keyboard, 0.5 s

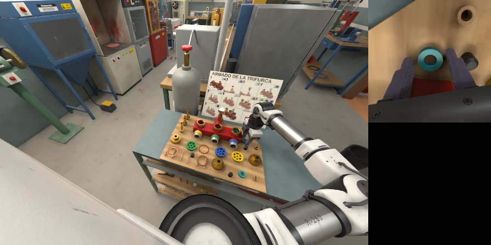R 354 579 419, 1 100 -1, 1 -1 -100, 45. Base. Camera 605, 0 72 69, 100 0 0

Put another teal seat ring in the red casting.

> f1 x17
